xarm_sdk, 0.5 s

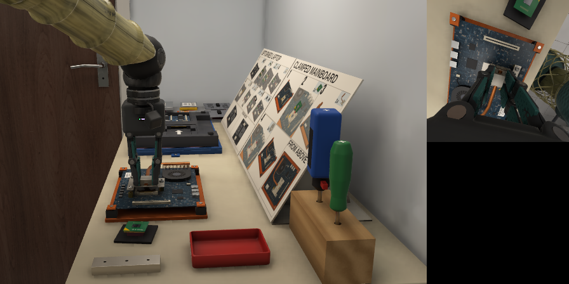R 546 118 63, 0 0 -100, -95 -31 0, 23. Base. Camera 874 -703 365, -22 94 -26, 97 23 0
arm.set_servo_cartesian([546.1, 118.3, 63.0, 179.9, -0.1, -71.8])
arm.set_gripper_position(176)
base.move(0.0, 0.0, 0.0)

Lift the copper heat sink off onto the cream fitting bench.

arm.set_servo_cartesian([540.3, 143.1, 84.0, 179.9, 0.4, -80.5])
arm.set_gripper_position(0)
